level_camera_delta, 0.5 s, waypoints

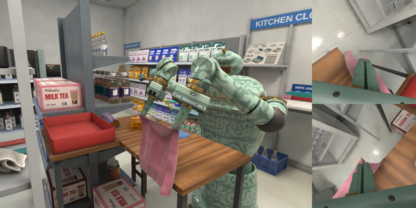R -46 186 726, -44 84 -32, 2 37 93, 2. L 69 183 560, -45 83 -32, -89 -38 25, 2. Base. Camera 374, 0 20 98, 100 -2 0

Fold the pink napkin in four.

R547508534509501488501 L547508533509500487499 B500500500
